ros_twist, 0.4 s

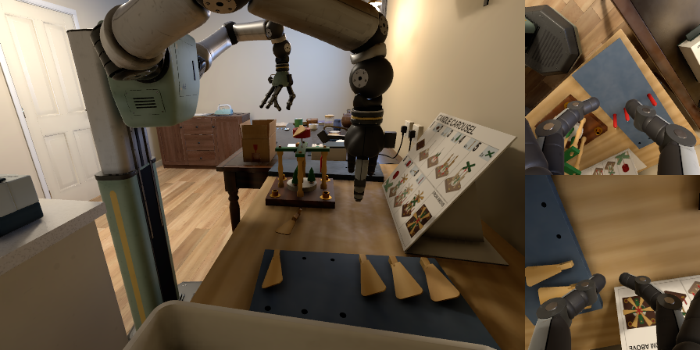R 576 -321 144, -1 5 -100, 33 94 4, 15, tips 0 -17 145, 23 102 130, 0 15 147, -23 100 132. L 446 341 282, 1 0 -100, 83 56 1, 30, tips 0 25 145, 23 -102 129, 0 -23 147, -23 -101 130. Base. Camera 389 -868 371, -4 95 -32, 100 3 -5

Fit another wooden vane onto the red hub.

right_twist: {linear: {x: -0.014, y: -0.099, z: -0.052}, angular: {x: -0.01, y: 0.02, z: -1.41}}
right_gripper: {position: 0.015}
right_thumb: {thumb_x: 0.000, thumb_y: 0.000, thumb_z: 0.000}
right_index: {index_x: 0.000, index_y: 0.000, index_z: 0.000}
right_middle: {middle_x: 0.000, middle_y: 0.000, middle_z: 0.000}
right_ring: {ring_x: 0.000, ring_y: 0.000, ring_z: 0.000}
left_twist: {linear: {x: 0.000, y: 0.000, z: 0.000}, angular: {x: 0.00, y: 0.00, z: 0.00}}
left_gripper: {position: 0.030}
left_thumb: {thumb_x: 0.000, thumb_y: 0.000, thumb_z: 0.000}
left_index: {index_x: 0.000, index_y: 0.000, index_z: 0.000}
left_middle: {middle_x: 0.000, middle_y: 0.000, middle_z: 0.000}
left_ring: {ring_x: 0.000, ring_y: 0.000, ring_z: 0.000}
cmd_vel: {linear: {x: 0.000, y: 0.000}, angular: {z: 0.000}}
